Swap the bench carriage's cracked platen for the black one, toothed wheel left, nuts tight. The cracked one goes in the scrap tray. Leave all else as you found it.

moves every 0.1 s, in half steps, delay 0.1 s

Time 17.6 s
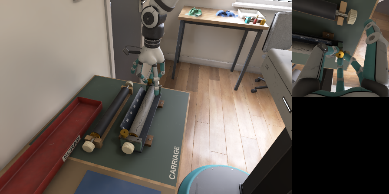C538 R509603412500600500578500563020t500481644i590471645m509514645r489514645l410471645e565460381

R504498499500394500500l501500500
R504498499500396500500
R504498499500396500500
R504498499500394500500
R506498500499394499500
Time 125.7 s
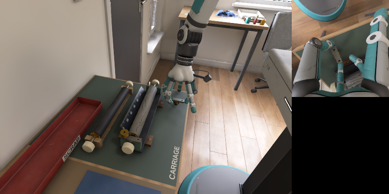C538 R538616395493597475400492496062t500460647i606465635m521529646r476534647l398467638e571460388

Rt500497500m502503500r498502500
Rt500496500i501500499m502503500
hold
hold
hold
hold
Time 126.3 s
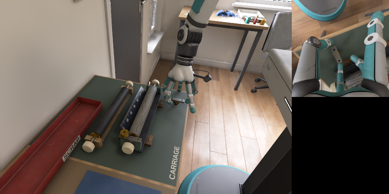C538 R538616395493597475400492496070t500456647i603466637m524532646r474536647l399467639e571460388

R503476500t500503499i511497490m501501500r501498499l487496489
R503450500t500504499i510497491m500500501r502497499l488496490
R499428498500502500500t500502499r501498499l491497492
R494420495500510497500t500505499i504499496m498497499r502497499l498499498
R481432487500530490500t500501500i504499496m499499500r500499500l499500499
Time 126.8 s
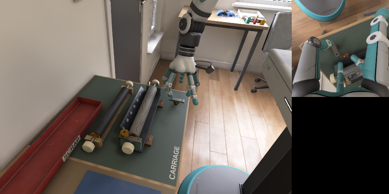C538 R538602395493597476400492499065t500459646i609465633m523532647r476533646l388463630e580451381

R466454480499550481500t500504500m498497500r502497500l499500499
R456476473499560478500r502497501
R453492469502566479500t500504500m498497500
R454500467502570479500t500501500m499499500r501500500
R454500467503570480500t500504499i503499497m497496499r502497499l502501502
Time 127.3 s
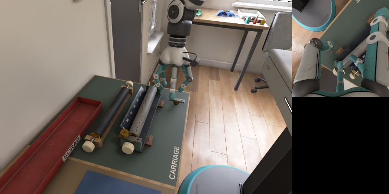C538 R528596388498598479412508546057t500464646i608465633m521529646r478530647l387463629e579449374

R454498464504570482500t500500501i504499496m499499500r501499500l499500500
R456498460506572484500
R457500457507572485500t500503499m498498499r502498499l501500501
R456498455508570487500t500502500m500499500r501499500l501500500
R456498453506570488500t500503500m499498500r502497500l499500499
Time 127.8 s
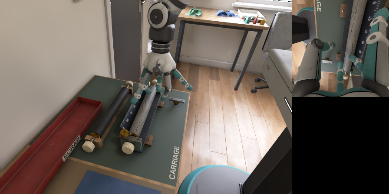C538 R515596378502599485461515591051t500467646i608465633m519527646r480528646l388464630e571452368

R459498450507572490500t500502500m499499500r501498500l499500499
R460498448509572491500t500501500m500500501r500500501l497499497
R461498446509572491500t500502500m498498500r501498500
R463498445508572494500m499499500l498499498
R464498442509572496500t500506498i502499498m497496498r503495498l500499500
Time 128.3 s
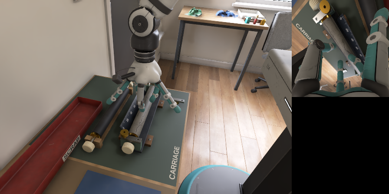C538 R502596362503600492533507594046t500470646i608465633m518525646r481526647l389464631e565455358

R466498438508574497500t500502500i504498496m499498500r502498500l498499498
R467496437509574499500t500501500r501499500
R469496436508572501500t500504499i503499498m498497499r502497499l500501500
R473496435507570503500t500501501i504499496m499499501r501499501l498500498
R480498448504556502500t500501500i503499497m499499500r501499500l498500498
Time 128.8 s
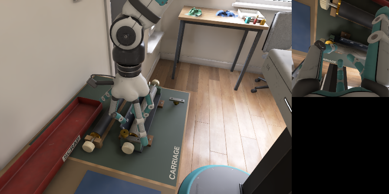C538 R494596346501600498581500558038t500474645i610464632m516522646r484522646l390464632e561457351

R486498463503540500500t500504499i499501501m497497499r503497499l499499499
R493496480501524502500t500501500i501500499m500499500r500499500l497499497
R499496488501512502500t500498501m501501501r500500501
Rr499501501l497499497
R502498499500502500500l497499497
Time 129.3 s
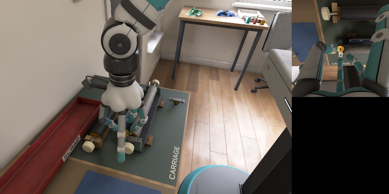C538 R490595339500600500594500534037t500474646i612464630m516521646r484522647l390464632e560458346

hold
Rl497499497
hold
R502498503
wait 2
R501510502498504501500
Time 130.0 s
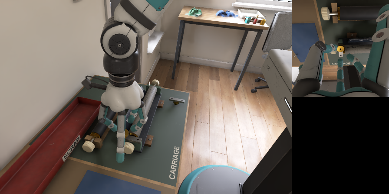C538 R490595339500600500594500533038t500473647i612464629m516522647r484522647l389464631e560458345

R501520502498506501500m499500500
R502524503500504500500
R502520503500504500500l498499498
R501516502t500504499i499500501m498497499r502497499l499500499
R501512502t500501500i501500500m500499500r501499500l498499498
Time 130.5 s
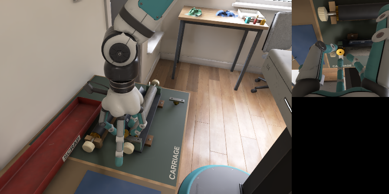C538 R490600339500600500596500530038t500473647i612464629m515522647r484522647l389464631e557461345

R503508500
R503504500
Rl499500499
Ri501499499
Rt500501500m499499500r501499500
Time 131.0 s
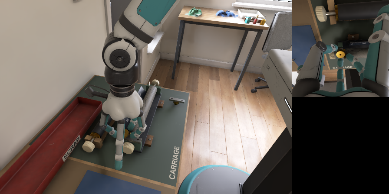C538 R490603339500600500596500529035t500474646i612464630m515521647r485521647l388463630e556462345

Rt500505500m497496500r503496500
hold
Rt500505500m497496500r503496500
Rt500505500m497496500r503496500
Rt500501500m499499500r500499500
Rt500509495i499501501m495493495r505493495l500500499
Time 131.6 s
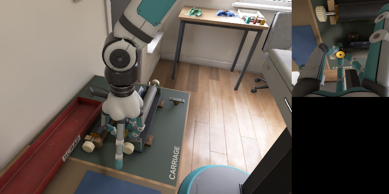C538 R490603339500600500596500529024t500481647i613463629m512516647r488516647l389464631e556462345

Rt500520487i496501504m489484489r511485489l502501502
Rt500527481i493502506m485479484r515479484l505502504
R502498503500498500500t500528480m484479483r516479483l506502505
R502498503501496502500t500528480i494502505m483478482l506502505
R502496503501494502500t500528479i494502505l506502505
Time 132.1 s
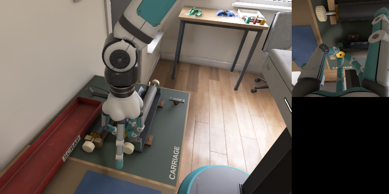C538 R490603339500600500595500530018t500483645i607465634m511514646r489513645l394466635e556462345

R502496503500486500500i494502505m484478482r517480483
R502496503500452500500i495502504
R501496502500414500500
R501496502500396500500
R502496503500394500500
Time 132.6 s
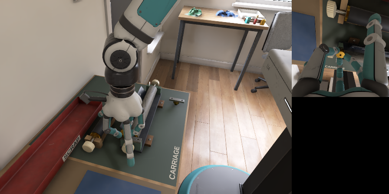C538 R490603339500600500572500569018t500484645i600468640m509515645r488513645l400468640e556462345

R502496503498394501500t500527480r519481483
R501496502498394501500
R501496502500396500500
R501496502500396500500
R501496502500394500500r519482483
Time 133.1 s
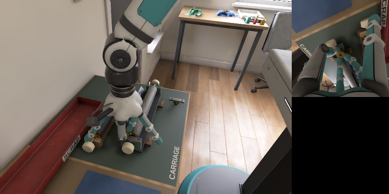C538 R490603339500600500492500600018t500484645i599468641m509515645r489513645l400468640e556462345

R501496502500394500500
R501498502500394500500
R501498502498394501500
R501496502498396501500
R501496502500396500500
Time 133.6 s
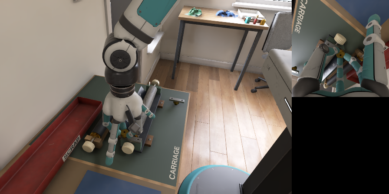C538 R490603339500600500408500539018t500484645i599468641m510514646r489513645l400468640e556462345

R501498502500394500500
R503498500500394500500
R503496500500394500500r520482483
R503498500500394500500
R503498500500396500500
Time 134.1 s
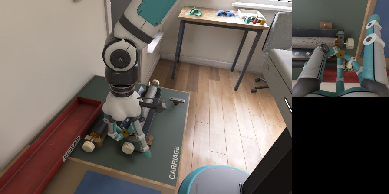C538 R490603339500600500417500444018t500484645i599468641m510514646r489513645l400468640e556462345

R503496500500396500500
R503498500500394500500
R503498500500394500500
R503498500501394502500
R503498500501396502500
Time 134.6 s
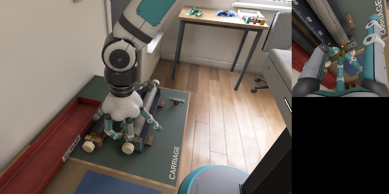C538 R490603339500600500491500400018t500484645i599468641m510514646r490513645l400468640e556462345

R504498502500396500500
R504498502500394500500
R504498502500394500500t500525483m485479483r516482485
R504498502500394500500t500512493m493490493r509492494
R504498502500396500500t500499500m500500501r501500500
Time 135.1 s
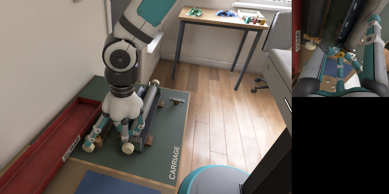C538 R490603339500600500578500438018t500484645i599468641m511514646r490513645l400468640e556462345

R504498502500422500500m501500500r500501500
R502498503500464500500m501500500
Rt500500499m501500499r500501499
Rt500499499m501502499r500501499
R503498500t500498499r500502499
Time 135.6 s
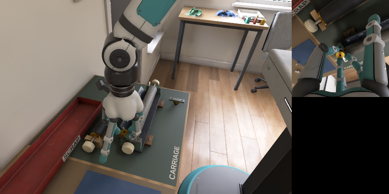C538 R490603339500600500599500488023t500481645i599468641m512516646r488516646l400468640e556462345

Rm501502500
R501498502498510501500r500501500
R501498502500548500500t500499501i506498496m501501501r499501501l495498496
R503498500500586500500t500498502m501502501r499502501l491497493
R503498500500604500500i510497492r499502501l491497492
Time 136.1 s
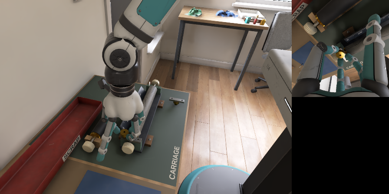C538 R490603339500600500596500473027t500479645i600468640m513518646r488517645l399468639e556462345

R501498502500606500500l494498494
R501498502500606500500t500499500i505498496l496499497
R503498500500606500500t500499500i504499496l493498494
R503498500500606500500i504499496l494498495
R503498500500606500500
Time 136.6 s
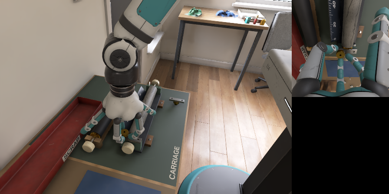C538 R490603339500600500530500405031t500476646i609465633m514519646r487519646l390465632e556462345

R501498502500606500500
R501496502500606500500i501499499
R501498502500606500500
R503498500500606500500
R503498500500606500500
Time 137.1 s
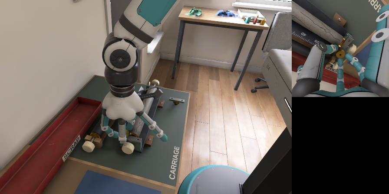C538 R490603339500600500429500429031t500476646i613463629m514519646r487519646l387464629e556462345

R504498502500606500500
R502498503498606501500
R501498502498606501500
R503498500500606500500
R503498500500606500500
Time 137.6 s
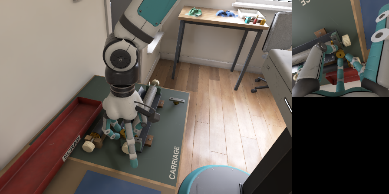C538 R490603339500600500401500511031t500476646i613463629m514519646r487519646l387464629e556462345

R501498502500606500500
R501498502498606501500
R503498500498606501500
R504496502500606500500
R504496502500606500500
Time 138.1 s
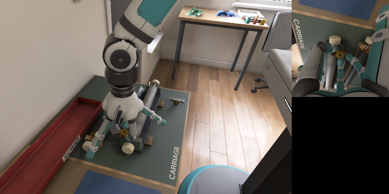C538 R490603339500600500456500590031t500476646i613463629m514519646r487519646l387464629e556462345

R501498502500606500500
R501498502500606500500
R501498502500606500500
R503498500498606501500t500501500
R503498500498606501500t500504500m498497500r502497500
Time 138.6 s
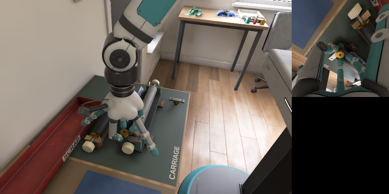C538 R490603339500600500551500586031t500476646i613463629m514519646r487519646l387464629e556462345

R503498500500604500500t500505500m498496500
R503498500500572500500t500505500m497496500r502496500
R503498500500530500500t500501500m500499500r500499500
R502498503500502500500t500504498i498501502m498497498r502497498l502500502
R501498502500490500500t500508495i494502505m495494496r504494496l505502505
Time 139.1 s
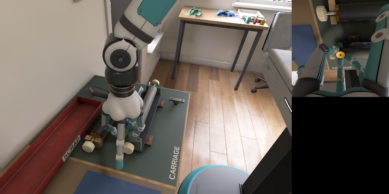C538 R490603339500600500595500530023t500481647i613463629m512516647r488516647l387464629e556462345

R501498502500460500500t500510495i494502505m494493496r506493496l506502505
R503498500500422500500i494502505l507502506
R503496500500402500500i494502505m496493496l506502505
R503496500500396500500i494502505l506502505
R501498502498394501500i494502504l506502504
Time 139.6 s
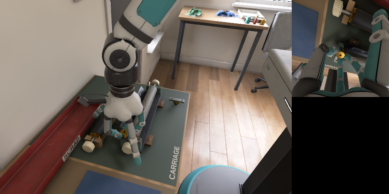C538 R490603339500600500562500578020t500482646i604466636m510515646r489515646l395466636e556462345

R501498502498394501500i494502504
R502498503501396502500i494502504
R503498500501394502500i493502504r506494496l504501503
R503498500500394500500l506502503
R501498502500396500500l504501502
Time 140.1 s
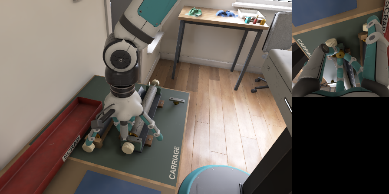C538 R490603339500600500478500597020t500482646i596469642m510515646r489515646l401468640e556462345

R501498502500396500500i497501501l501500500
R501498502500394500500i497501501m497493497l503501501
R501498502500394500500i497501501
R501498502500394500500l504501502
R503498500500394500500l503501501
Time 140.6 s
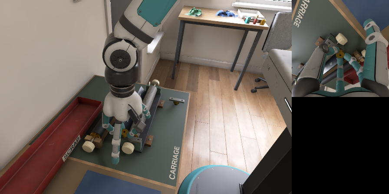C538 R490603339500600500403500526020t500482646i590471645m510515646r489514646l408470644e556462345

R503498500500396500500
R503498500500396500500
R501498502500394500500
R501498502500394500500
R503498500500394500500
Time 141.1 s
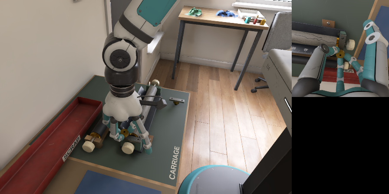C538 R490603339500600500419500441020t500482646i589471645m511515646r489515646l411471645e556462345

R503498500500396500500
R503498500500396500500
R503498500498394501500
R503498500498394501500
R502498503501394502500
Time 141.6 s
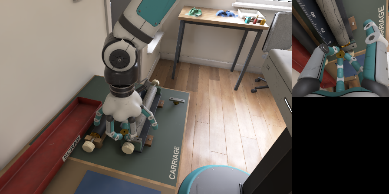C538 R490603339500600499514499401020t500482646i589471645m511515646r489515646l411471645e556462345

R501498502501394502500
R503498500500396500500
R504498502500396500500t500505498m498496498r503497498
R501498502500394500500t500501500m499500500r500499500
R501498502500410500500t500499500m500501500r500501500
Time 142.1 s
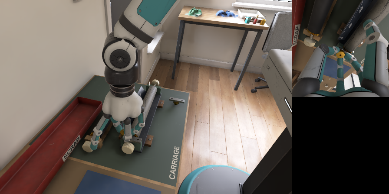C538 R490603339500600500586500449020t500482646i589471645m511515646r489515646l411471645e556462345

R501498502500452500500m501500500r500501500
Rt500499499m501500499
Rm502500500r499501500
R503498500498500501500t500497500i502500499m503502500r498503500l498500499
hold
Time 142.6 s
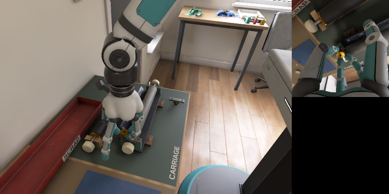C538 R490603339500600500599500487024t500480646i589471645m512517646r488516646l411471645e556462345

Ri505498497m501502500l495498498
R502498503500516500500t500498500i511496494l487495493
R502498503500558500500i513496492m500501500l485495490
R503498500500592500500i515496490l486496490
R503498500500604500500i512496491l490497492
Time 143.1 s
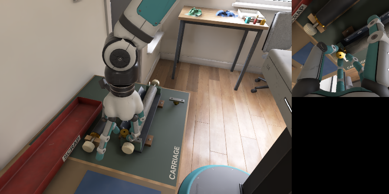C538 R490603339500600500592500460031t500477646i602467638m514519646r486519646l397466637e556462345

R503498500500606500500
R501498502500606500500i504498496l496498497
R501498502500606500500l497499498
R503498500500606500500
R503498500500606500500i501500499
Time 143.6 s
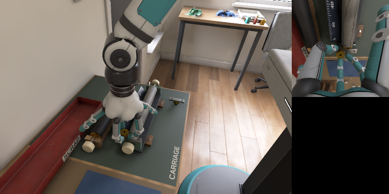C538 R490603339500600500526500404031t500476646i612463630m514519646r486519646l387463629e556462345

R503498500500606500500
R501498502500606500500
R501498502500606500500
R503498500500606500500
R503498500498606501500
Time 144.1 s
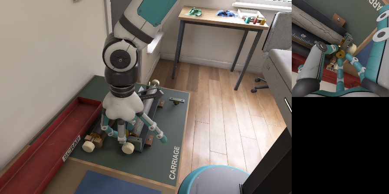C538 R490603339500600500433500425031t500476646i612463629m514519646r486519646l388464630e556462345

R504498502498606501500
R502498503500606500500
R501498502499606498500
R501498502498606501500
R503498500500606500500
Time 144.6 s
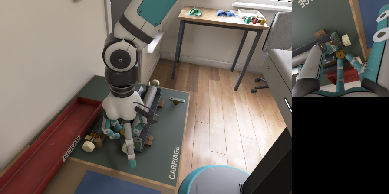C538 R490603339500600500403500525031t500476646i612463629m514519646r486519646l388464630e556462345

R503498500500606500500
R501498502500606500500
R502498503500606500500
R503498500498606501500
R503498500498606501500
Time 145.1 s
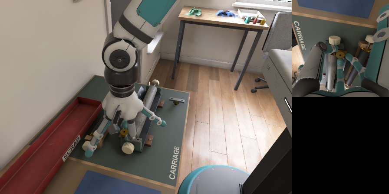C538 R490603339500600500459500591031t500476646i612463629m514519646r486519646l388464630e556462345

R503498500500606500500
R501498502500606500500
R501498502500604500500
R504498502500604500500m499499500r501499500
R504498502500606500500t500504500m498496500r503497500
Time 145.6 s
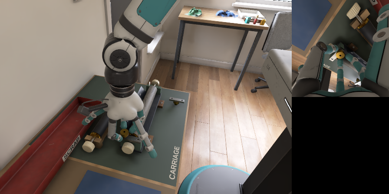C538 R490603339500600500562500578031t500476646i612463629m514519646r486519646l388464630e556462345

R503496500500602500500
R501496502500566500500t500504501m497496500r503496500
Rm499499500r501499500
R503498500500498500500t500503499i499500501m498497499r502497499
R503498500500486500500t500506496i497501503m496495497r504494497l502501502
